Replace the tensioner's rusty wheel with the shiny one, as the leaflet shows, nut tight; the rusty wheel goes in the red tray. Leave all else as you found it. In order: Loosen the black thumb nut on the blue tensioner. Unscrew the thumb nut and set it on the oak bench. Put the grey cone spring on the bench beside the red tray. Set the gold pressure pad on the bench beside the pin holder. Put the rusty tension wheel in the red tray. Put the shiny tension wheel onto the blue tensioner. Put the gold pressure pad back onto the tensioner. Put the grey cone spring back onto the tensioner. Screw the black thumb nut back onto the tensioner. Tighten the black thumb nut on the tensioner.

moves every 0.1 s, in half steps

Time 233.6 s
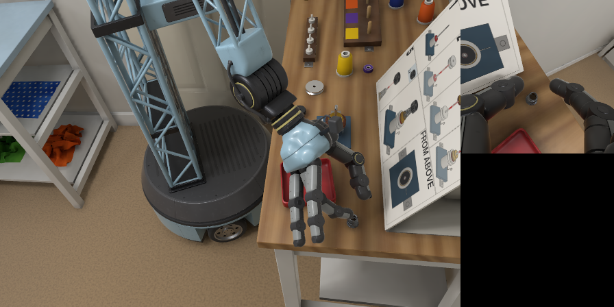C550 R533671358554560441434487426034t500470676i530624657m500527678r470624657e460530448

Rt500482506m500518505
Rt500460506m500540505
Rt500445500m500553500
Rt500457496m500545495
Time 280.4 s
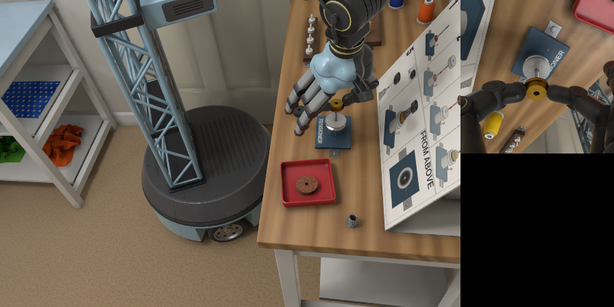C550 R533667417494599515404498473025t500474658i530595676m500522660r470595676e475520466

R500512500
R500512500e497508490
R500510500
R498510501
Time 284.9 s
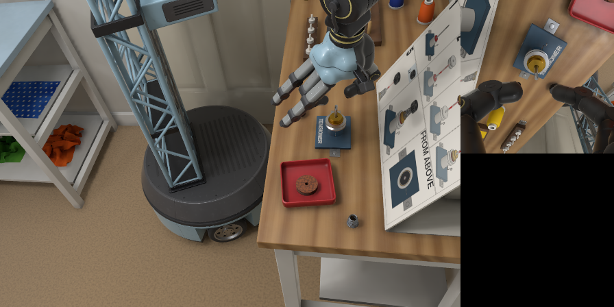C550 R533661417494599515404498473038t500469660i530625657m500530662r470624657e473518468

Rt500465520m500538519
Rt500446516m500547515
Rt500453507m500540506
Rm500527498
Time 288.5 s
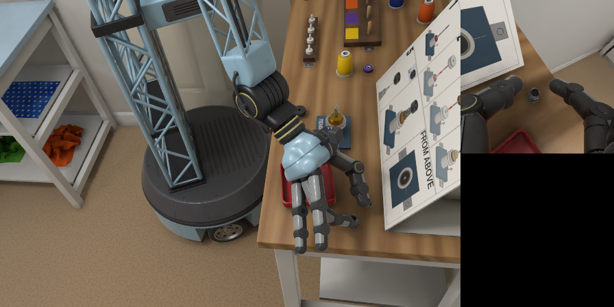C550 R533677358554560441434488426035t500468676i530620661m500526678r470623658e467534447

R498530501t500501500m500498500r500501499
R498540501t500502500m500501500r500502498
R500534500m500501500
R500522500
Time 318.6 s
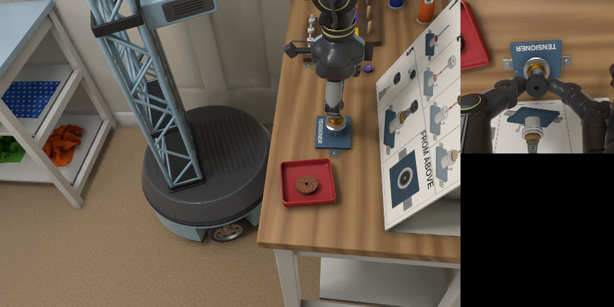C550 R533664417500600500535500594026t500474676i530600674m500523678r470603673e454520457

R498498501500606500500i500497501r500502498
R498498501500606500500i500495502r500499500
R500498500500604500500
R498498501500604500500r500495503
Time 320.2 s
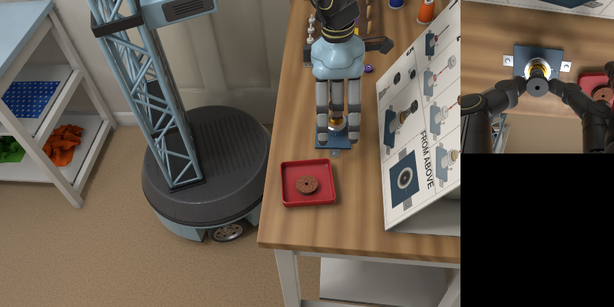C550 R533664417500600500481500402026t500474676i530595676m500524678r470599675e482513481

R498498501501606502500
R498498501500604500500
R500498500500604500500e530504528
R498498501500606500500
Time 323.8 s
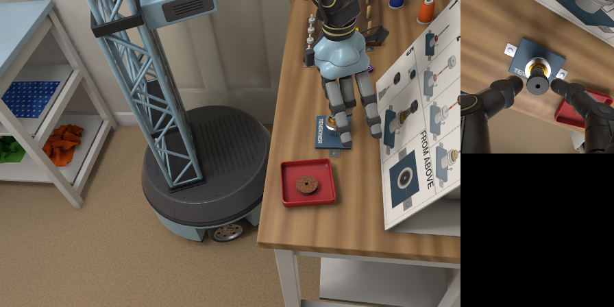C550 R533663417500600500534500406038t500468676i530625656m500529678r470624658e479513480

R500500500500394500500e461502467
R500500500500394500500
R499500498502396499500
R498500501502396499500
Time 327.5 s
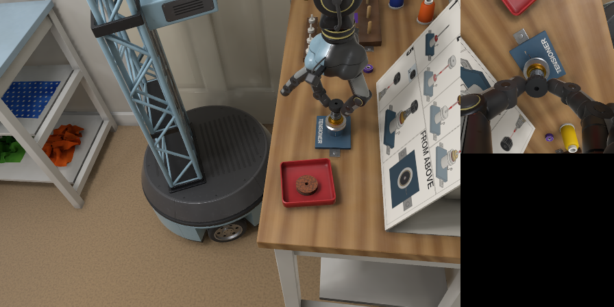C550 R533665417500600500428500570026t500473675i530612667m500523678r470610669e443529446

R501498502500598500500i500492505
R500498500500602500500i500492505r500495503e532472534
R500498500500602500500i500492505
R498498501500604500500i500493504
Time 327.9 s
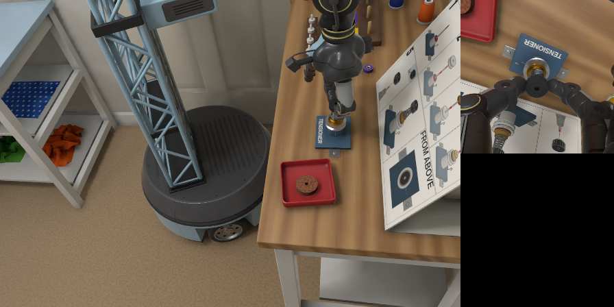C550 R533665417500600500490500600026t500474675i530602673m500523678r470604672e450523453

R500498500500604500500r500498501
R500498500500604500500e535478534
R498498501500606500500r500498501
R498498501500606500500
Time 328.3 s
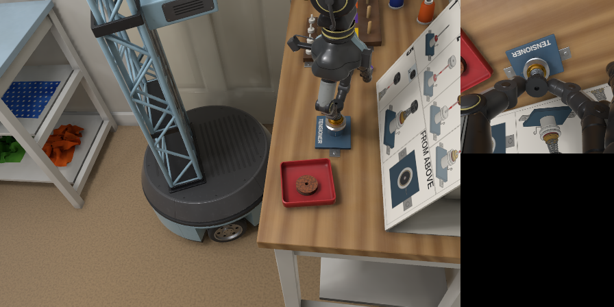C550 R533665417500600500560500580026t500474675i530598675m500523678r470602673e458518460

R500498500501606502500i500499500m500485495r500497501
R498498501501604502500e535488531
R498498501500604500500i500499500r500497501
R498498501498606501500i500498501r500496501
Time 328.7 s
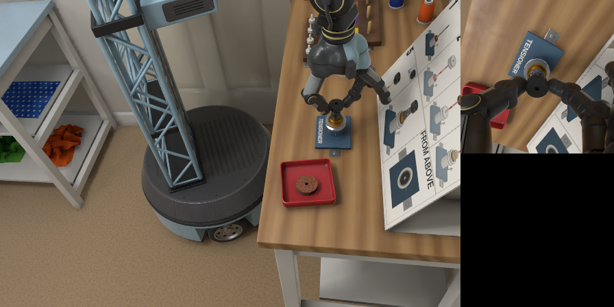C550 R533665417500600501598500519026t500474675i530596676m500523678r470599675e465516466

R498498501498606501500
R498498501501606502500e533492528
R498498501500604500500
R498498501500604500500
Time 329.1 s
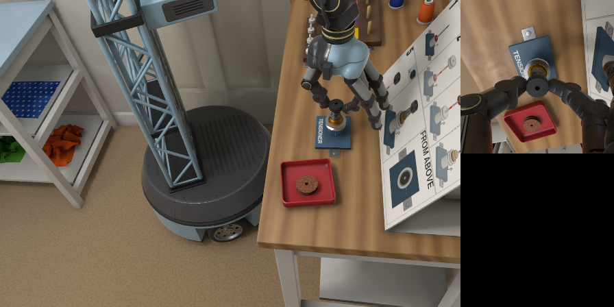C550 R533665417500600500585500447026t500474675i530595677m500524678r470595676e472514473

R500498503500606500500
R498498501500606500500
R498498501501604502500e529498526
R498498501501604502500
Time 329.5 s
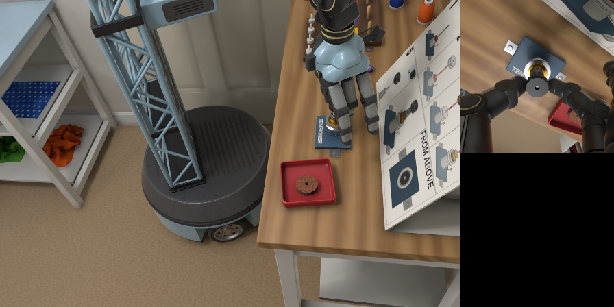C550 R533665417500600500527500404026t500474675i530595677m500524678r470595675e479513479

R498498501500606500500
R500498503500606500500
R500498503500606500500
R498498501500604500500
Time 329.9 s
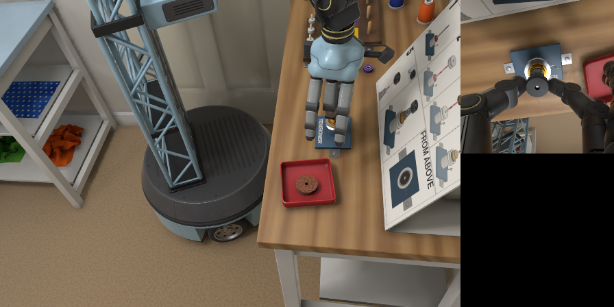C550 R533665417500600500455500411026t500474675i530595677m500523678r470595675e486514484

R500498503500604500500
R498498501500606500500e532506526
R500498500500606500500
R501498502500606500500
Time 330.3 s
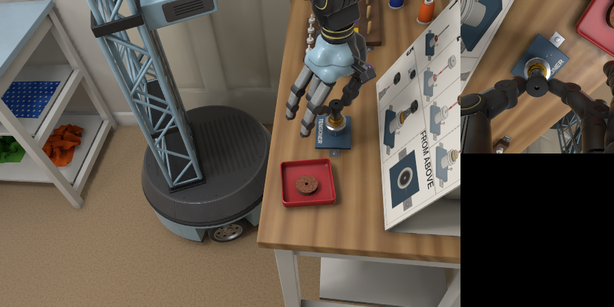C550 R533665417500600500406500465026t500474676i530595677m500523678r470595675e493515490

R501498502500604500500
R501498502502604499500
R501498502500604500500
R501498502500606500500e537514527
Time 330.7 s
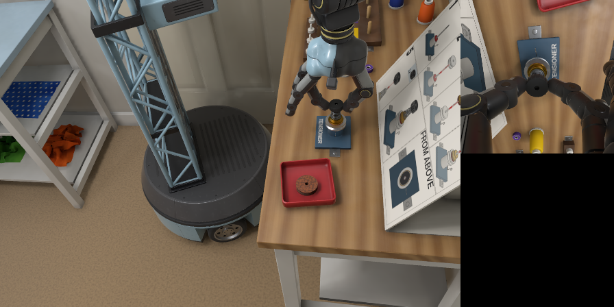C550 R533665417500600500407500537026t500474676i530595677m500523678r470595675e501517496

R501498502501606502500
R500498500500580500500
R500498500500538500500
hold
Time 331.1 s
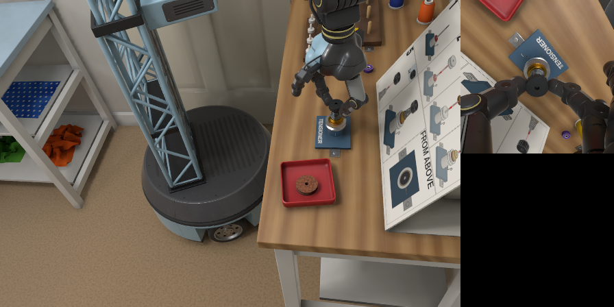C550 R533665417500600500440500580026t500474676i530595677m500523678r470595675e506520501

R500498500500500500500
hold
hold
R500498500500496500500t500506498m500489496r500499501
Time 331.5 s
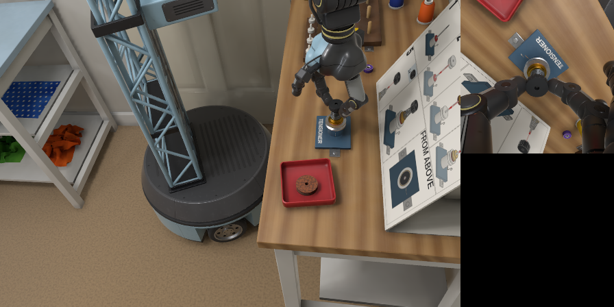C550 R533665417500600500440500580026t500474676i530595677m500523678r470595675e507520501

R500498500500494500500t500502499m500497499r500499500
R500498500500494500500t500499500m500501500r500500499
R500498500500488500500r500501500
R498498501500456500500t500499500r500501500
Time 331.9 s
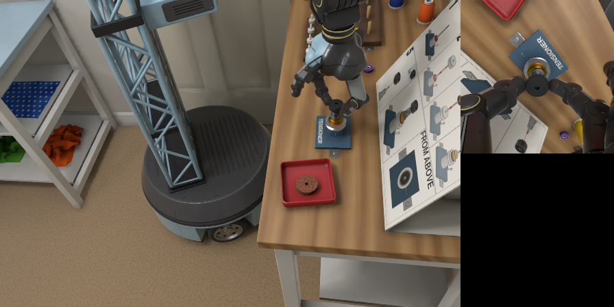C550 R533664417500600500436500577029t500473676i530595677m500525678r470595675e506520500

R498498501500418500500t500499500m500501500
R498500501500398500500t500496500i500502499m500504500r500501499
R500500500500394500500t500495500m500505500e455484466
R501498502500394500500i500504498r500503498
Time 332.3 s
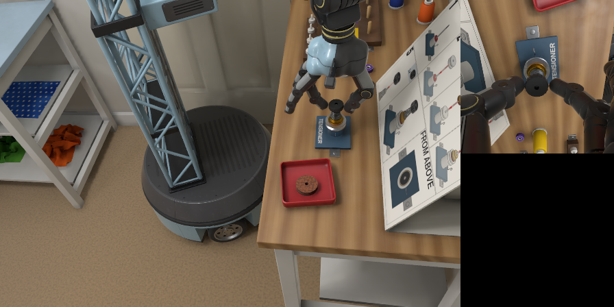C550 R533665417499600500403500524036t500469676i530596676m500528678r470596675e499517495

R500496500499392498500t500499500i500515491r500513493
R500496500499392498500i500517490r500521488
R500496500500394500500i500516490r500519488
R498496501500394500500i500513491r500512492
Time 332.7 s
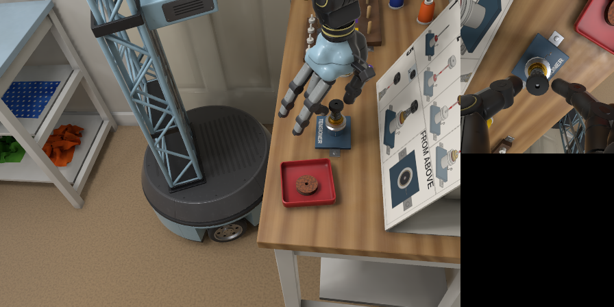C550 R533664417500600499413500451039t500468676i530612667m500530678r470615664e491514490

R500498500502394499500i500511491m500499500r500508494
R498498501502394499500i500508493r500506495e459494468
R499498498500396500500i500505496r500504497
R500498500500394500500i500503498
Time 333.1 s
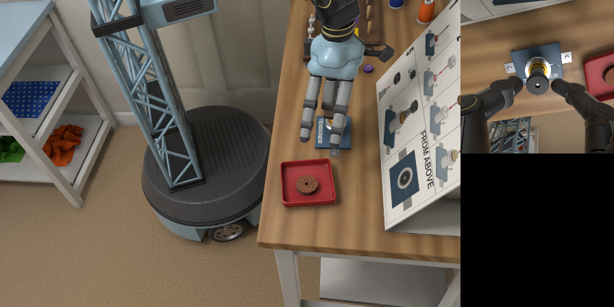C550 R533664417500600500469500405038t500468676i530623658m500529678r470624658e484513484

R500500500500394500500r500501499
R500500500500394500500e461500467
R500500500500396500500
R498500501500394500500r500504496
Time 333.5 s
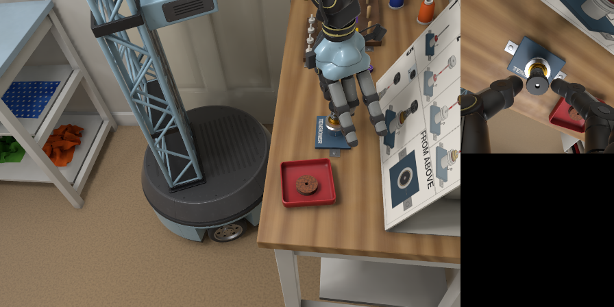C550 R533663417500600500542500409038t500468676i530625657m500529678r470621660e477513478

R498500501500394500500r500503497
R500500500500394500500
R500500500500394500500r500503497
R500500500500394500500r500503497
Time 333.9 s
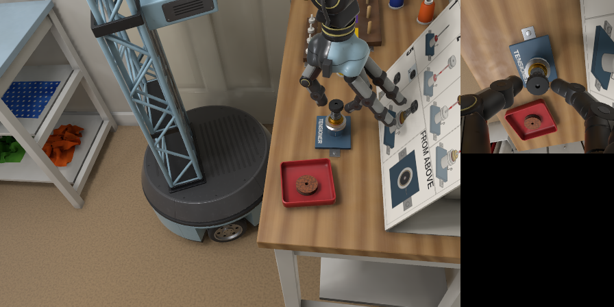C550 R533664417500600500593500463038t500468676i530625657m500529678r470620661e471514472

R500500500500394500500e461510464
R498500501500394500500r500503497
R498502501500396500500r500503497
R500502500500396500500
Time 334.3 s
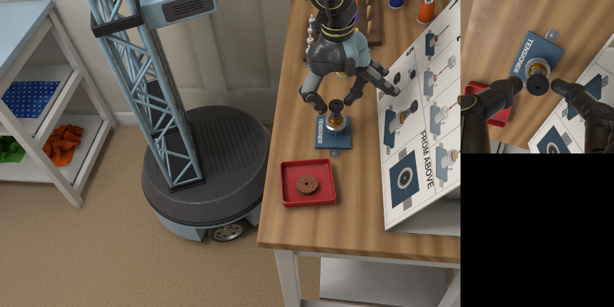C550 R533664417500600500593500536038t500468676i530625657m500529678r470619662e463516466

R500502500500394500500r500506494
R499502498500394500500
R500504500501394502500e460522460
R500502500500394500500
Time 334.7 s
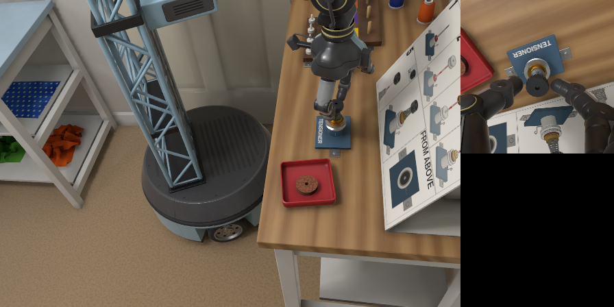C550 R533664417500600500544500590038t500468676i530625657m500529678r470619662e456519459

R500504500500394500500r500506495
R500502500500396500500r500503497
R501502502500396500500r500504497
R500500500500398500500r500503497e460530462
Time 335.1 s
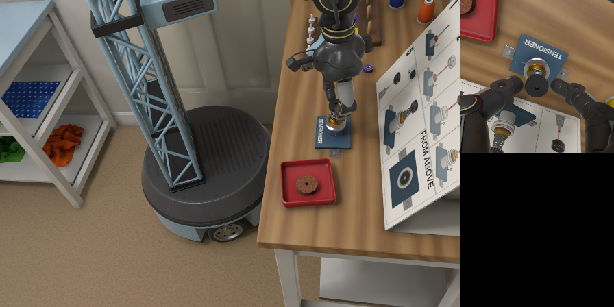C550 R533665417500600500472500596038t500468676i530625657m500529678r470622659e449524452

R498500501500398500500
R500500500500400500500
R500502500500424500500
R500502500500462500500
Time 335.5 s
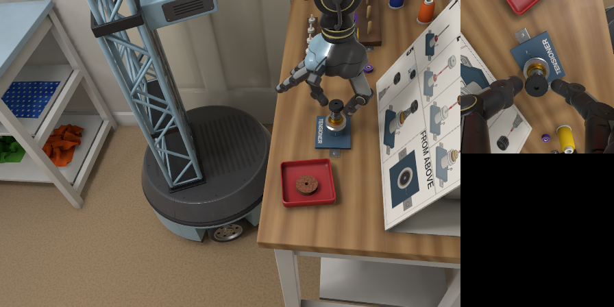C550 R533665417500600500419500558038t500468676i530625657m500529678r470625657e442530445

hold
hold
hold
R500498500500504500500t500502500m500497500
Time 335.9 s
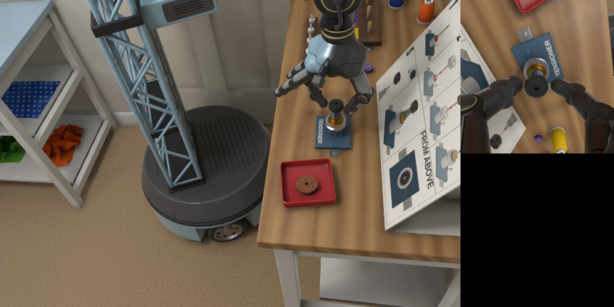C550 R533665417500600500416500554038t500468676i530625657m500529678r470625657e442530444

R501498502500506500500t500505500m500494500
R501500502500506500500
R498500501500506500500t500505500m500494500
R498500501500506500500t500501500m500498499
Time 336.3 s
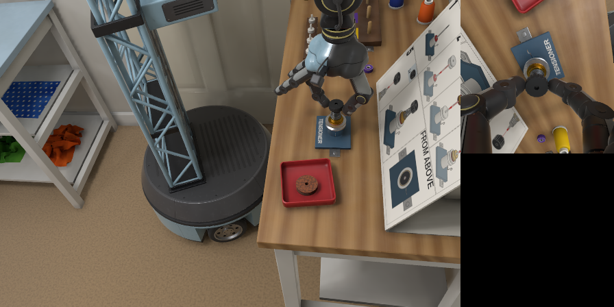C550 R533665417500600500418500558029t500472676i530625657m500524679r470625657e442530445

R500500500500506500500t500509497i500498502m500485494r500497503
R500500500500506500500t500518493i500494505m500472488r500493506
Rt500525490i500491508m500464483r500493506
R500498500500504500500i500492507r500492506
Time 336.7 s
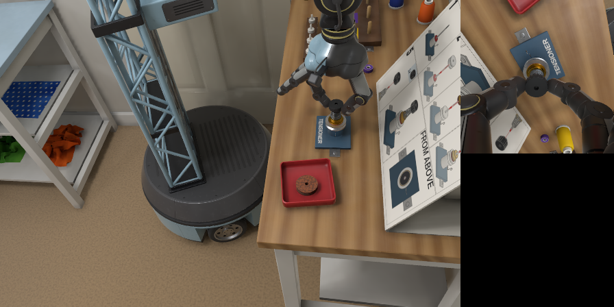C550 R533665417500600500421500561025t500473675i530619662m500522677r470619662e442529445

R500498500500512500500i500492506m500465483r500492506
R500498500500544500500i500492506r500492506
R500498500500578500500r500492505e522478523
R500498500500600500500i500498501r500492505
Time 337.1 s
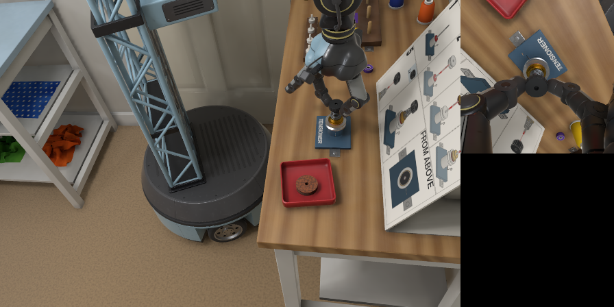C550 R533665417500600500441500581025t500474675i530609670m500522677r470610668e445527448

R500498500500604500500r500492505
R500498500500604500500r500492505
R499498498500602500500i500497502r500493504
R497498500500602500500i500495503r500496502
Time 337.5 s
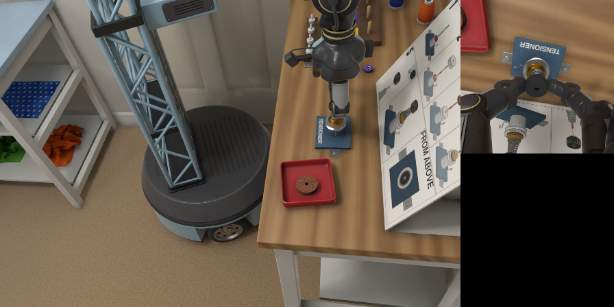C550 R533665417500600500509500600025t500474675i530607670m500522677r470601674e453522455

R497498500500602500500e534480532
R498498501500604500500
R497498500500606500500i500498501r500498500
R498498501498606501500e535484534
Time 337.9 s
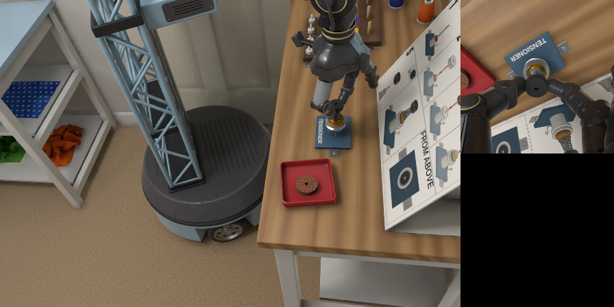C550 R534665417500600500574499568025t500474675i530603673m500522677r470598675e460518462

R498498501501606502500i500498501r500497501
R498498501501608502500
R498498501500608500500
R497498502498608501500
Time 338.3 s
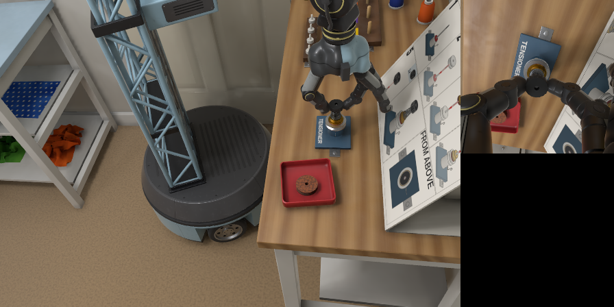C550 R534665417500600500600500499025t500474675i530601674m500522677r470595676e467515468

R497498502500608500500
R498498501501608502500
R498498501501606502500e532494526
R500498503500606500500
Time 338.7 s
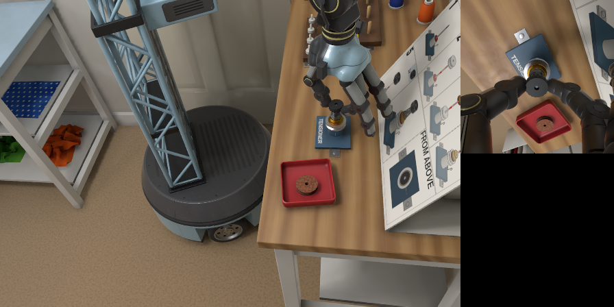C550 R533665417500600500572500431025t500474675i530601674m500522678r470595676e475514474

R498498504500608500500
R500498503500608500500
R500498503501608502500
R500498503501608502500
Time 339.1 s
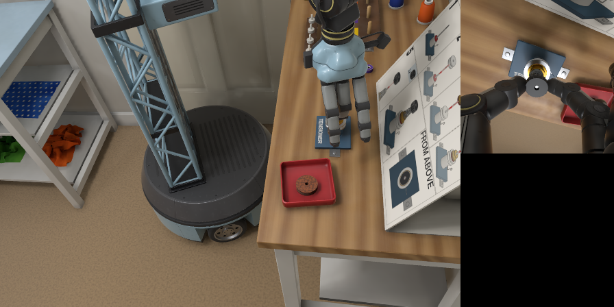C550 R533665417500600500504500400025t500474675i530601674m500522678r470595676e481514480

R500498503500608500500e530502528
R500498503500606500500
R500498503500606500500
R501498502501606502500
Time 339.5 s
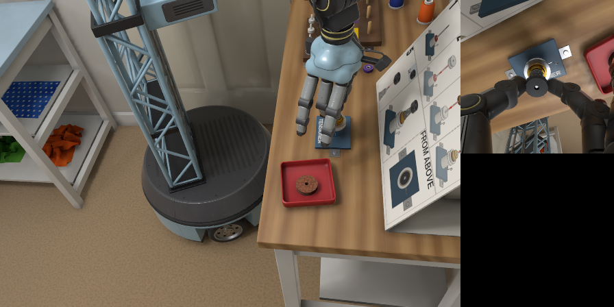C550 R533665417500600500435500424025t500474675i530601674m500522678r470595676e488514486

R501498502500596500500
R501498502500570500500
R501498502500546500500
R501498502500534500500
